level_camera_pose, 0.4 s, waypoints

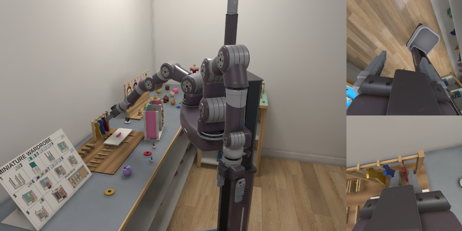R -462 739 1754, -75 63 21, 27 0 96, 24. L 209 660 851, 0 100 1, -48 -1 88, 94. Base. Camera 867, 0 38 93, 100 1 0
R385685688425563521527500596024 L552665463500600501452499588094 B500500500

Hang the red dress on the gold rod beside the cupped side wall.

R379687690425563521527500596024
